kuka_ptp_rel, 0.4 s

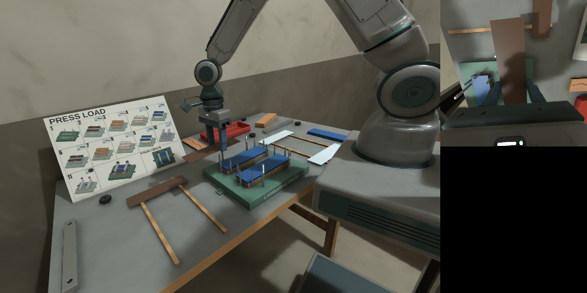R joints -12 30 15 113 -11 39 -46, 485 184 135, 0 0 -100, 98 -19 0, 54. Torso joints 585. Base. Camera 61 612 404, 63 -65 -42, -75 -66 -10

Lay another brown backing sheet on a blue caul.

PTP_REL {A1 9.70, A2 -4.68, A3 -0.37, A4 9.27, A5 0.87, A6 -4.79, A7 -8.50}
GRIP(48.2)
